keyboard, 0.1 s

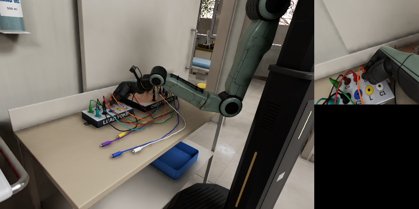R -182 362 840, -66 70 -26, -33 4 94, 0, tips 19 43 148, 22 68 150, 8 54 76, -13 52 67. Base. Camera 424, 4 40 92, 100 -9 0

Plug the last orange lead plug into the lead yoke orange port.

> f1 thumb 0 1 -1 index 0 -2 -1
